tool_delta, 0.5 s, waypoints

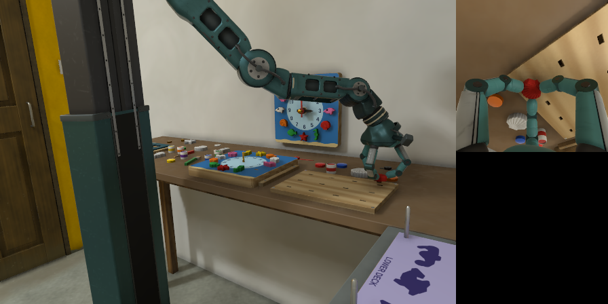R 392 291 855, 0 100 0, -96 0 27, 30, tips 0 -24 136, 20 11 136, -20 11 136. Base. Camera 325, -1 22 97, 100 6 0

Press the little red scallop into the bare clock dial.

R482585465500500500485t500506497i492495496m508495496 B500500500
